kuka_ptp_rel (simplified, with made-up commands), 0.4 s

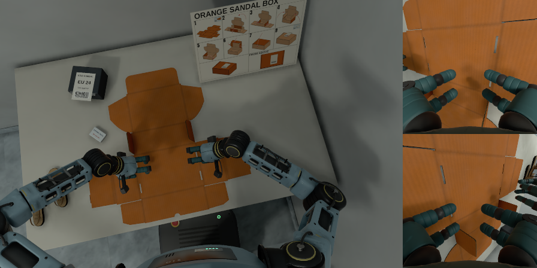R joints 29 40 -54 107 72 -63 -45, 399 -33 76, 0 61 -79, -2 79 61, 36, tips 19 -28 114, 19 24 112, -19 24 112, -19 -25 113. L joints 91 59 -124 114 98 -42 -41, 380 165 72, -5 -41 -91, -10 91 -40, 41, tips 19 29 113, 19 -29 113, -19 -28 113, -19 29 113. Torso joints 720. Base. Camera 251 -38 1118, 22 -3 -98, -13 -99 0

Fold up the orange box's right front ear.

R: PTP_REL {A1 -13.37, A2 19.09, A3 3.18, A4 14.68, A5 1.06, A6 11.22, A7 0.22}
R: GRIP(41.2)
L: PTP_REL {A1 -4.53, A2 -2.47, A3 -0.77, A4 11.85, A5 -17.73, A6 -9.23, A7 23.32}
